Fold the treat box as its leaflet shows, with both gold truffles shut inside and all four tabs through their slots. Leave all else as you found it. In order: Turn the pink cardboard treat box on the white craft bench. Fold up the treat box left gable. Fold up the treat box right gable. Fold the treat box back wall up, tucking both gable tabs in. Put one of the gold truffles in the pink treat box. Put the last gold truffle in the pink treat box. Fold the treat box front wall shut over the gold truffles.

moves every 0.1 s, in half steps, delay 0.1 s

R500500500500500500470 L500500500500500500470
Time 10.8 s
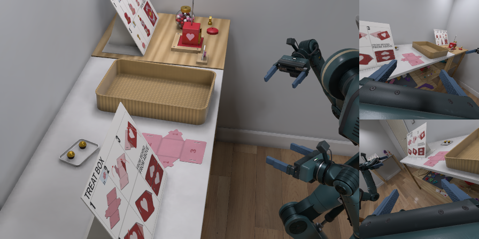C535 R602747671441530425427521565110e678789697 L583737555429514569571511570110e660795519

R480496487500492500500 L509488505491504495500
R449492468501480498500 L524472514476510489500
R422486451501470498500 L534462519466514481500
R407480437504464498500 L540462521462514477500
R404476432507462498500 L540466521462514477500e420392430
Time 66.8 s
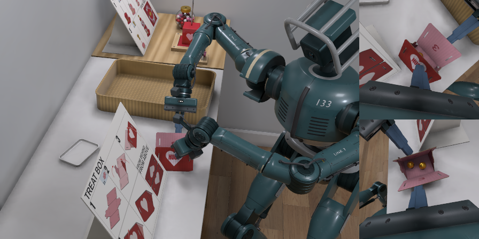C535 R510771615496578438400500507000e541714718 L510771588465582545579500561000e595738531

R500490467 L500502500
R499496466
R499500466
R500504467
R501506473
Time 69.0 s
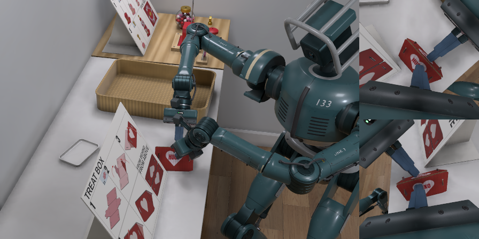C535 R510772599497576436400500505000e526720708 L510771588465582545579500561000e595738531

R502460540500500500540 L515456468500500500540
R502446542500500500540e545490533 L519444466500500500540
R503446535500500500540 L515444474501500498540
R501456524500500500540 L512452481501500498540
R501464518501500498540 L510462487500500500540
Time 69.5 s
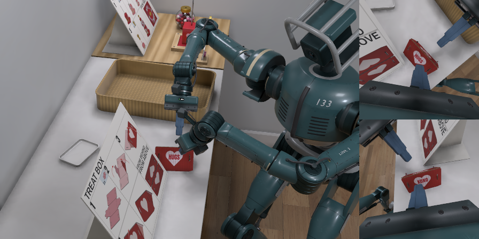C535 R511761607496576435400500505000e535718714 L513760582465582545579500561000e598733526

R499470514501500498540 L507470491500500500540
R501476511500500500540 L505474494500500500540
R501486506500500500533 L504486495500500500540
L502496497500500500535
hold
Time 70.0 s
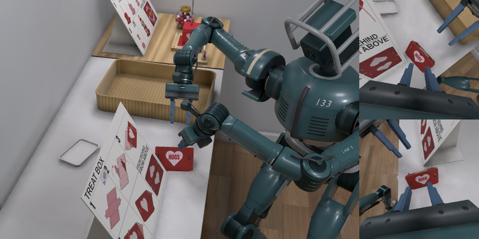C535 R511754610497577436400500505045e538717716 L515752579465582545579500561034e599729525

R500500500
hold
hold
hold
hold
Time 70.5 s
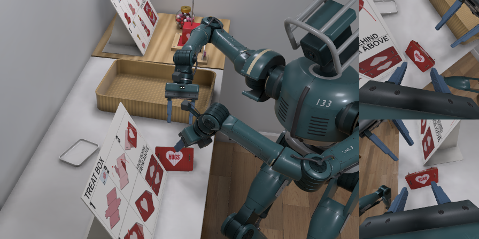C535 R511754610497577436400500505060e538717716 L515752579465582545579500561060e599729524

hold
hold
hold
hold
hold
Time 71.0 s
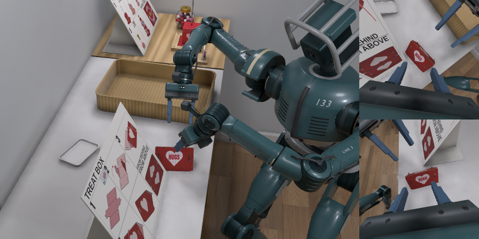C535 R511754610497577436400500505060e538717716 L515752579465582545579500561060e599729524

done
